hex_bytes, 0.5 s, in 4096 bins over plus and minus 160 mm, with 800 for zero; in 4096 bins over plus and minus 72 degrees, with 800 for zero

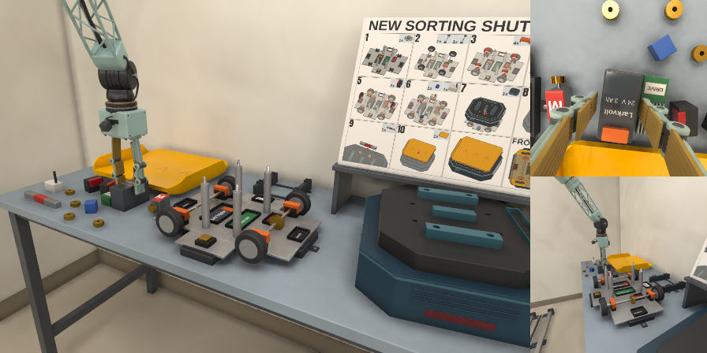R -423 438 1091, 0 100 -1, -88 0 48, 72. Base. Camera 510, 1 34 94, 100 -3 0

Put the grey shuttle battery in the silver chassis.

7FC8028077F47FC800BFF800800800
